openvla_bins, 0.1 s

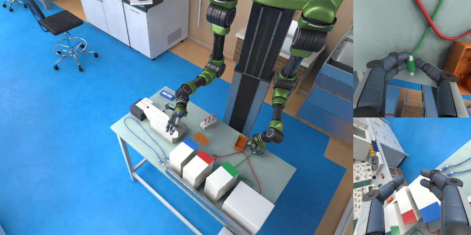R -31 73 1308, -40 92 5, -26 -17 95, 30, tips 0 -24 145, 12 24 147, -12 23 147. L 502 215 1551, 6 63 77, -83 -39 39, 11, tips 0 13 143, 12 -15 145, -12 -16 146. Base. Camera 2206, 0 -64 -77

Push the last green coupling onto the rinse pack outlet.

128 128 128 128 128 128 62 128 128 128 128 128 128 128 128 128 128 128 128 128 128 128 0 128 127 128 128 128 128 128 129 128 128 128 128
